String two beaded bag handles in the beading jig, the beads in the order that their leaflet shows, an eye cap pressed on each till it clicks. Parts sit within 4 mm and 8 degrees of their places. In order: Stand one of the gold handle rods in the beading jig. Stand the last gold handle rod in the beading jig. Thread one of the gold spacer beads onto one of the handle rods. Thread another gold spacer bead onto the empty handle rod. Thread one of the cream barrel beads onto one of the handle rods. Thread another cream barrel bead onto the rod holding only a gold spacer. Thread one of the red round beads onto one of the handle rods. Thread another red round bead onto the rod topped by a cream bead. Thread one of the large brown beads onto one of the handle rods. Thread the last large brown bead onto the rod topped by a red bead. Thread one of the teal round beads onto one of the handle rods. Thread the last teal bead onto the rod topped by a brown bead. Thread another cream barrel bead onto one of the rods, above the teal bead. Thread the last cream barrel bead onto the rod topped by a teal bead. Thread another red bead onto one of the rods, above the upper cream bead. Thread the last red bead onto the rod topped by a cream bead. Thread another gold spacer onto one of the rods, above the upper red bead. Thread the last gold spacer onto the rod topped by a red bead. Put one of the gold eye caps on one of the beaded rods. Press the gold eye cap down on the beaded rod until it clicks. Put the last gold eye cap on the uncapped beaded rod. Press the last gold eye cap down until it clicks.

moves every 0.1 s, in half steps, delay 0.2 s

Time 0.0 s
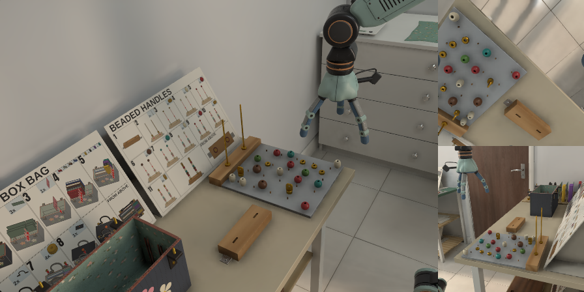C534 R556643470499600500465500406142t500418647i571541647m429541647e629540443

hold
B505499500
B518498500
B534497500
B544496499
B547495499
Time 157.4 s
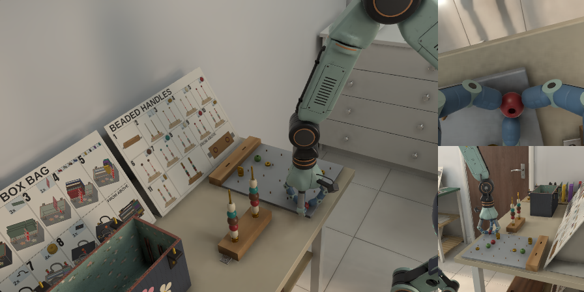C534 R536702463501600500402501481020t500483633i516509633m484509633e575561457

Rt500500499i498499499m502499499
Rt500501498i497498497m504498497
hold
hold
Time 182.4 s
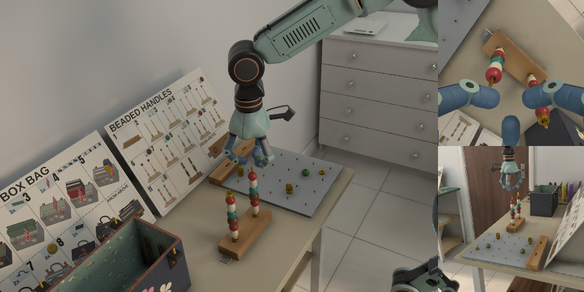C534 R507651453499600500464499407025t500480632i518510632m483510632e587550450

R567548563499482498500
R567554563501482498500
R566554561502482499500
R566554561500482500500
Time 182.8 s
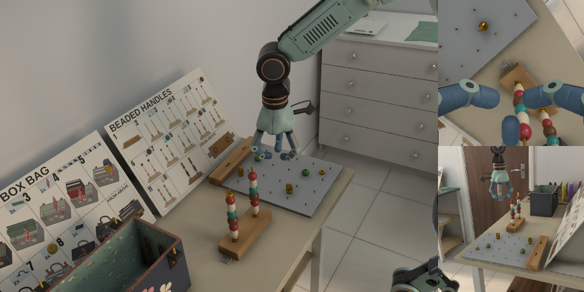C534 R522661467500600500477499403025t500480632i518510632m483510632e592547455

R565556563500482500500
R565556563502480499500
R566556561502480499500
R564554559500482500500
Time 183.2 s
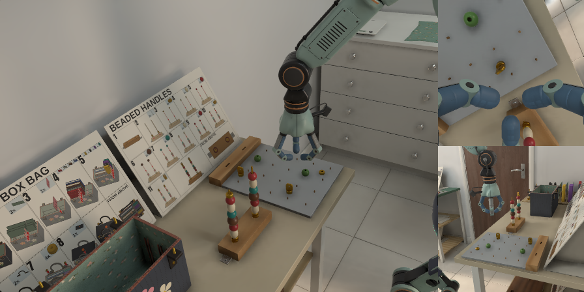C534 R536673481499600499492499400025t500480632i518510632m483510632e593547461

R562554560500484500500
R556556553502486499500
R547556541502488499500
R528546526
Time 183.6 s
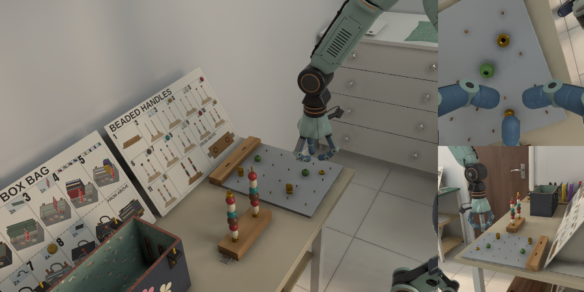C534 R552687496499600499506499400025t500480632i518510632m483510632e592551470

R511530509
R502514501
R500506500
hold
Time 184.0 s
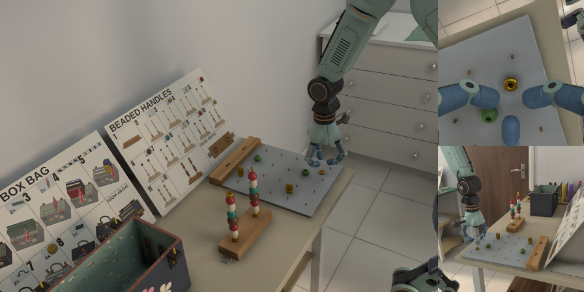C534 R556694500500600500509500400025t500480632i518510632m483510632e589555474

hold
R498508501
R498518501
R498530501
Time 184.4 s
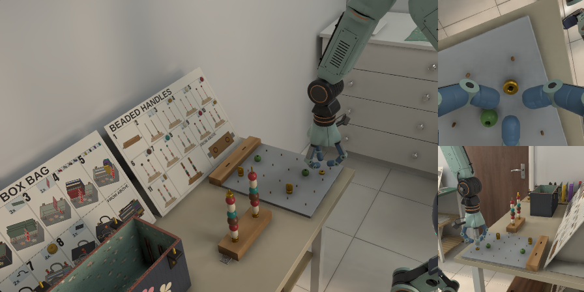C534 R555695500500600500509500400025t500480632i518510632m483510632e588555474

R500538500
R500534500
R500522500
hold
